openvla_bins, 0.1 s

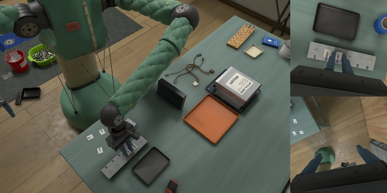R -501 84 754, -3 59 81, -82 44 -35, 110. L -71 223 939, 22 75 63, -68 58 -45, 20. Camera 919, 3 -59 -81

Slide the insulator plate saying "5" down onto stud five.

128 128 128 128 128 128 255 128 128 128 129 126 129 43
